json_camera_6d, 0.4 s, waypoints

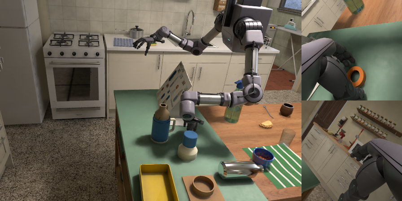R -72 -381 1798, -48 88 2, -55 -29 -79, 96, tips 15 -13 123, 26 104 125, 5 106 125, -16 107 122, -40 103 103. L 219 182 1293, -8 88 46, -46 38 -80, 60, tips 15 -9 125, 24 -84 126, 5 -85 125, -14 -84 122, -36 -84 110. Base. Camera 1582, 8 -88 -46
{"right": {"position": [-0.072, -0.381, 1.798], "rotation": [0.685, 0.388, -0.617, -0.546, -0.286, -0.787], "gripper": 0.096, "thumb": [0.015, -0.013, 0.123], "index": [0.026, 0.104, 0.125], "middle": [0.005, 0.106, 0.125], "ring": [-0.016, 0.107, 0.122], "little": [-0.040, 0.103, 0.103]}, "left": {"position": [0.219, 0.182, 1.293], "rotation": [0.884, 0.277, -0.377, -0.461, 0.377, -0.803], "gripper": 0.060, "thumb": [0.015, -0.009, 0.125], "index": [0.024, -0.084, 0.126], "middle": [0.005, -0.085, 0.125], "ring": [-0.014, -0.084, 0.122], "little": [-0.036, -0.084, 0.110]}, "base": [0.000, 0.000, 0.000]}

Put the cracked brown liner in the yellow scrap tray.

{"right": {"position": [-0.072, -0.381, 1.798], "rotation": [0.685, 0.388, -0.617, -0.546, -0.287, -0.787], "gripper": 0.096, "thumb": [0.015, -0.013, 0.123], "index": [0.026, 0.106, 0.125], "middle": [0.005, 0.106, 0.125], "ring": [-0.016, 0.106, 0.121], "little": [-0.039, 0.102, 0.103]}, "left": {"position": [0.183, 0.058, 1.207], "rotation": [0.947, 0.212, -0.242, -0.312, 0.423, -0.851], "gripper": 0.064, "thumb": [0.015, -0.007, 0.125], "index": [0.024, -0.086, 0.126], "middle": [0.005, -0.087, 0.125], "ring": [-0.014, -0.086, 0.122], "little": [-0.036, -0.086, 0.110]}, "base": [0.000, 0.000, 0.000]}
